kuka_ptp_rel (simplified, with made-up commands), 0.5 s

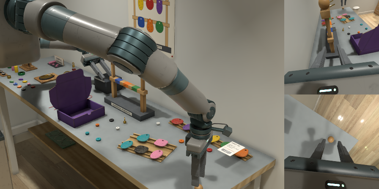R joints 80 78 -124 86 -89 46 68, 432 -649 58, 0 0 -100, -87 -49 -1, 47. L joints 25 48 -39 85 -66 62 -83, 565 230 127, 10 -86 -50, -99 -12 0, 42. Torso joints 874. Base. Camera -296 -1435 826, 50 77 -40, 83 -55 -2

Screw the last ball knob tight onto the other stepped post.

R: PTP_REL {A1 -1.44, A2 -1.44, A3 -0.22, A4 -1.41, A5 0.18, A6 -1.27, A7 -0.19}
